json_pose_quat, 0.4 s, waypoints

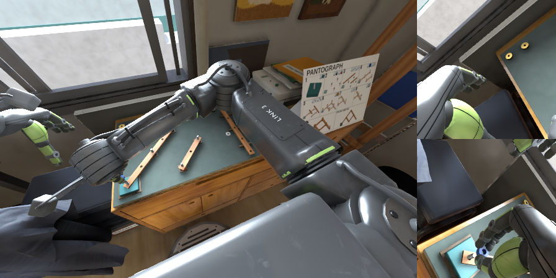R 360 169 88, 0 0 -100, 87 49 0, 8, tips 14 33 124, 24 54 125, 6 58 126, -10 43 56, -22 42 51. L 440 251 206, 0 0 -100, -100 0 0, 96, tips 15 12 123, 21 -106 124, 4 -106 125, -13 -107 122, -28 -104 102. Base. Head -21 51. Camera 93 -25 499, 58 -23 -78, -36 -93 0
{"right": {"position": [0.360, 0.169, 0.088], "rotation": [0.002, 0.504, 0.864, -0.002], "gripper": 0.008, "thumb": [0.014, 0.033, 0.124], "index": [0.024, 0.054, 0.125], "middle": [0.006, 0.058, 0.126], "ring": [-0.010, 0.043, 0.056], "little": [-0.022, 0.042, 0.051]}, "left": {"position": [0.440, 0.251, 0.206], "rotation": [0.002, 0.707, -0.708, 0.000], "gripper": 0.096, "thumb": [0.015, 0.012, 0.123], "index": [0.021, -0.106, 0.124], "middle": [0.004, -0.106, 0.125], "ring": [-0.013, -0.107, 0.122], "little": [-0.028, -0.104, 0.102]}, "base": [0.000, 0.000, 0.000], "head": [-0.372, 0.890]}

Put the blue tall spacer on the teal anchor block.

{"right": {"position": [0.360, 0.169, 0.076], "rotation": [0.008, 0.502, 0.865, 0.004], "gripper": 0.000, "thumb": [0.014, 0.044, 0.121], "index": [0.023, 0.051, 0.124], "middle": [0.006, 0.051, 0.123], "little": [-0.021, 0.042, 0.051]}, "left": {"position": [0.440, 0.252, 0.206]}, "head": [-0.370, 0.891]}
